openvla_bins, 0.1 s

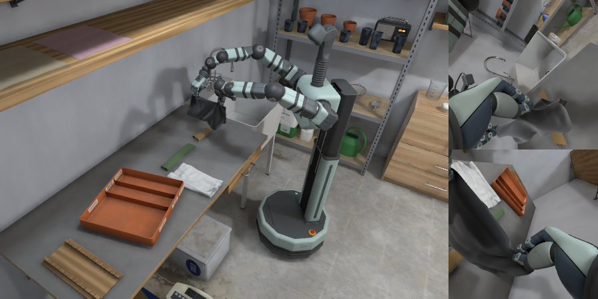R -163 -320 1843, -20 72 67, -63 43 -65, 0, tips 14 32 104, 18 43 106, 4 41 105, -11 38 103. L -13 -259 1782, -17 70 69, -25 65 -72, 0, tips 8 -36 104, 18 -38 104, 1 -44 106, -10 -38 101. Base. Camera 2039, 3 -78 -62

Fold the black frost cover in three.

125 123 133 130 127 132 1 128 128 128 128 128 128 128 128 128 128 128 128 125 123 133 131 124 130 0 128 128 128 128 128 128 128 128 128 128 128 128 128 128 128
